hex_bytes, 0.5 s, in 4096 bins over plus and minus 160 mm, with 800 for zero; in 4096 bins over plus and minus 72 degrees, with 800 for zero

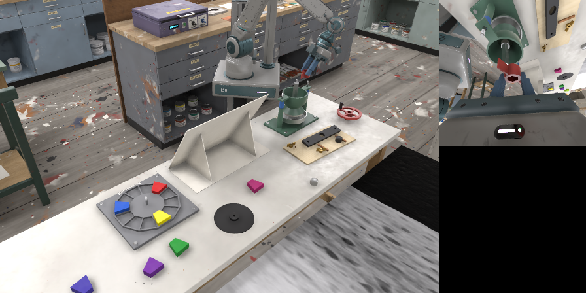R 390 675 1539, -47 86 -17, 32 -1 -95, 32. Base. Camera 952, 0 58 82, 100 0 0

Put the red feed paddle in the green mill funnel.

70073991C8497F487ECD2800800800
